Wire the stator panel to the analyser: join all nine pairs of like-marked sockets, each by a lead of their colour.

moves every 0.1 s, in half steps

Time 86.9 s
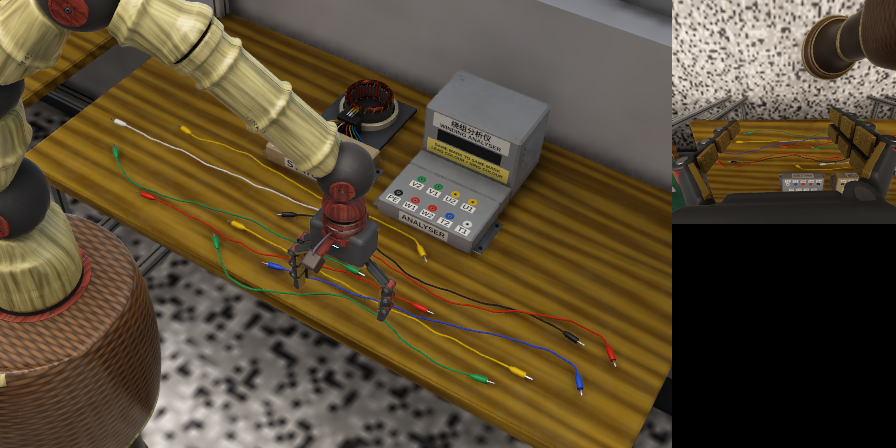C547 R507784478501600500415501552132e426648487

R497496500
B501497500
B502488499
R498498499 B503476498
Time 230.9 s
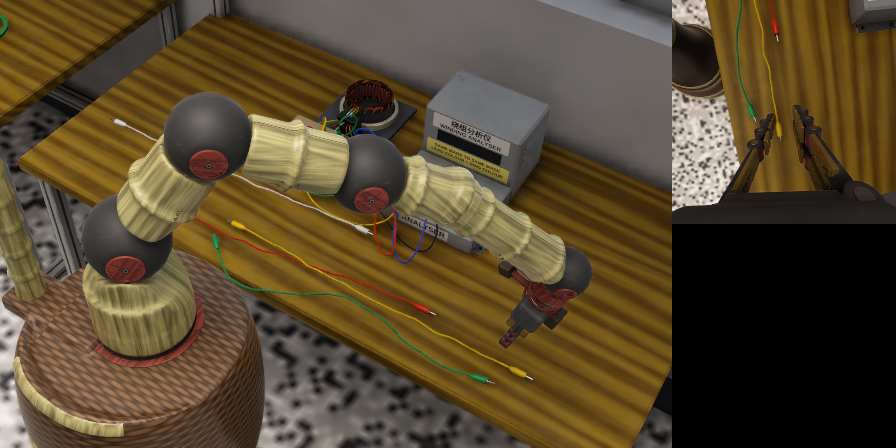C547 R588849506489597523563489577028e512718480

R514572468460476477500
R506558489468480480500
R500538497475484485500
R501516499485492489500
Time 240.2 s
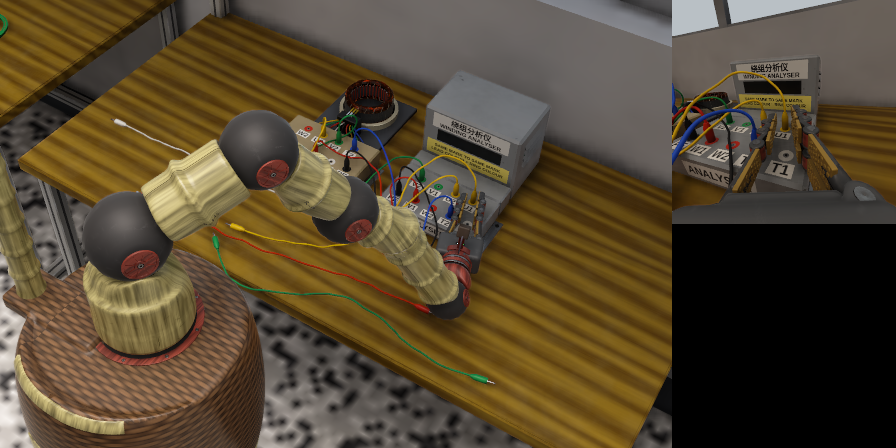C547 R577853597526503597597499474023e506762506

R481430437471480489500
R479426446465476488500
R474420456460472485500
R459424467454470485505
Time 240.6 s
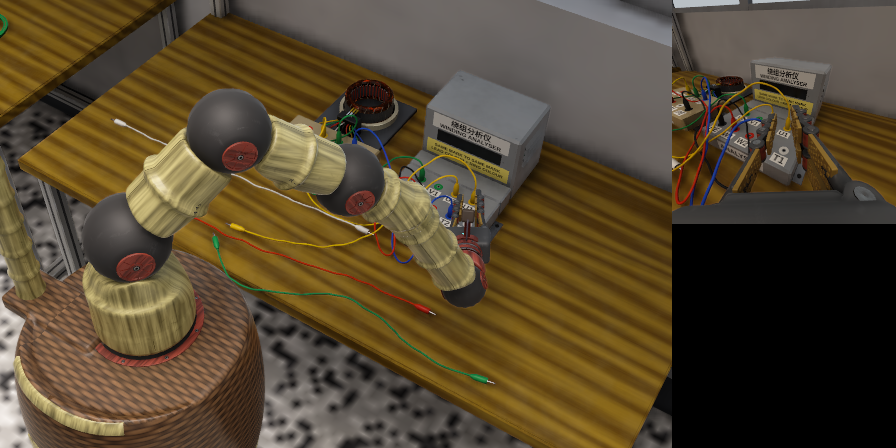C547 R573841586515521597598488487024e506736498

R439442483454470485500
R415468501454470485500
R404496516454470485500
R406510528453470483500
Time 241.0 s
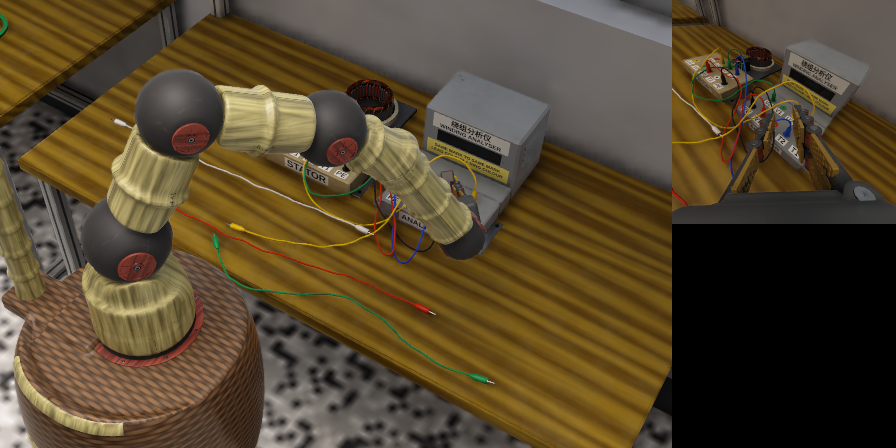C547 R558832584500553585596476515028e498713500

R408522529454470485500
R409522531454470485500
R409522528454470485500
R411520529454470485500
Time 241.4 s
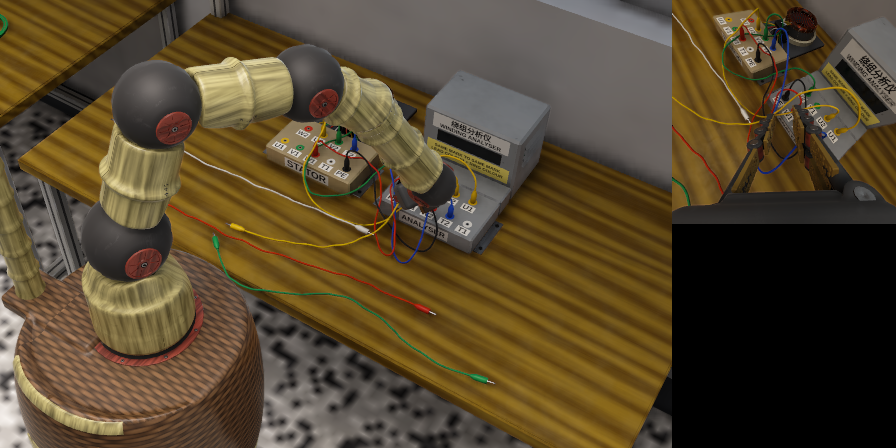C547 R540837590492577563588475541029e490702511

R409524528454470485500
R412530528454472485500
R422542524454472485500
R432556520454472485500
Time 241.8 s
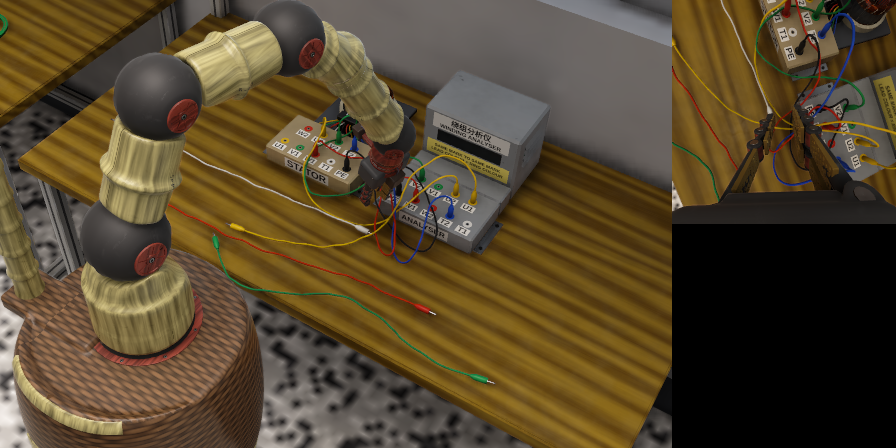C547 R524843595492592538577482562028e484695528

R455568513457472485500
R476570503461476487500
R493556495469482490500
R499536493478486490500
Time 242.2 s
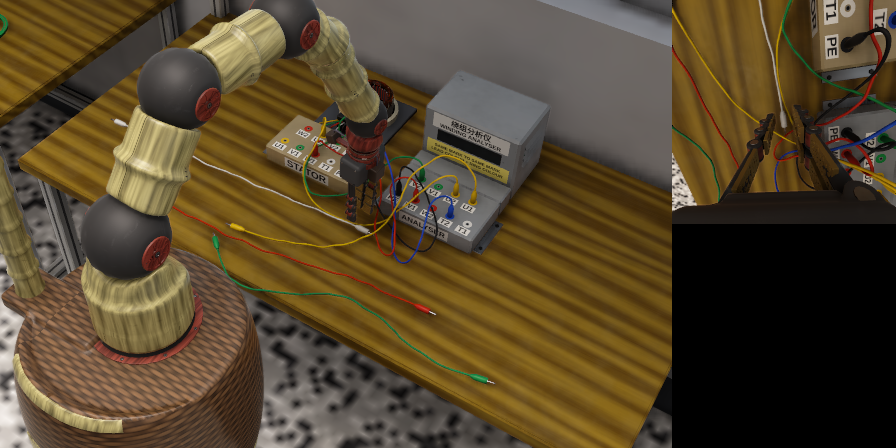C547 R516858598497600506562497579028e482703545

R503514495488490495500
R500502494
hold
hold
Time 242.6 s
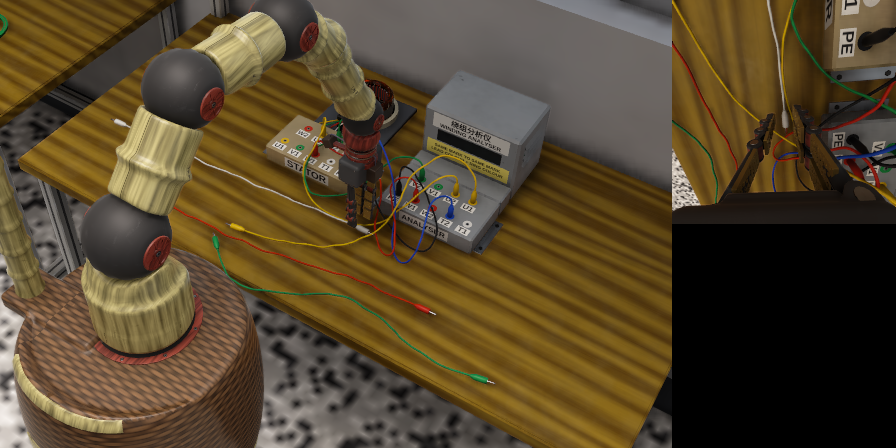C547 R516860598500600500558500581029e482705547

hold
hold
R501498499
R503498497
hold
